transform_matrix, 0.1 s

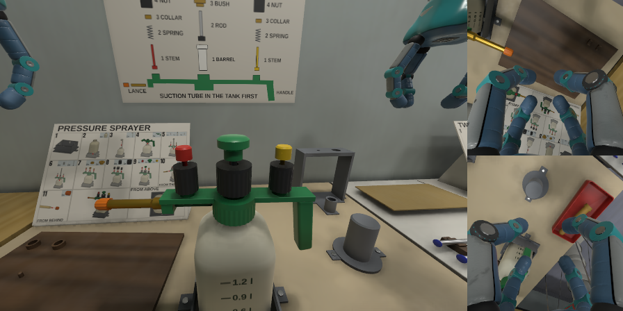R 411 -297 330, 0 0 -100, -98 21 1, 51, tips 0 -33 123, 32 0 123, 0 32 123, -32 0 123. L 334 231 331, -1 -1 -100, -94 33 1, 31, tips 0 22 123, 22 0 123, 0 -22 123, -22 0 123. Base. Head -2 17. Camera 170 -3 322, 95 -4 -30, -4 -100 0
right matrix: -0.208 -0.978 -0.005 0.411 -0.978 0.208 0.003 -0.297 -0.002 0.005 -1.000 0.330; gripper: 0.051; thumb: 0.000 -0.033 0.123; index: 0.032 0.000 0.123; middle: 0.000 0.032 0.123; ring: -0.032 0.000 0.123
left matrix: -0.334 -0.942 -0.010 0.334 -0.942 0.334 -0.007 0.231 0.010 0.007 -1.000 0.331; gripper: 0.031; thumb: 0.000 0.022 0.123; index: 0.022 0.000 0.123; middle: 0.000 -0.022 0.123; ring: -0.022 0.000 0.123
base: 0.000 0.000 0.000
head: -0.039 0.300

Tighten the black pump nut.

right matrix: -0.208 -0.978 -0.005 0.412 -0.978 0.208 0.002 -0.297 -0.001 0.005 -1.000 0.330; gripper: 0.052; ring: -0.033 0.000 0.123
left matrix: -0.330 -0.944 -0.009 0.335 -0.944 0.330 0.003 0.233 0.000 0.009 -1.000 0.331; middle: 0.000 -0.023 0.123; ring: -0.023 0.000 0.123
head: -0.038 0.300
